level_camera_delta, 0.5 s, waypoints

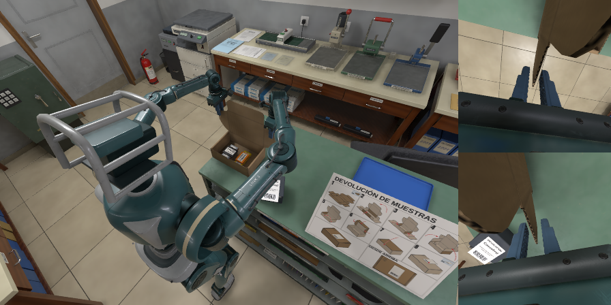R 139 733 713, -4 100 2, 61 1 79, 22. L -122 732 911, 5 100 -3, -61 0 -80, 18. Base. Camera 1786, -8 76 64, 100 10 0

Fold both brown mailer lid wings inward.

R500500500500500500491 L500500500500500500494 B500500500
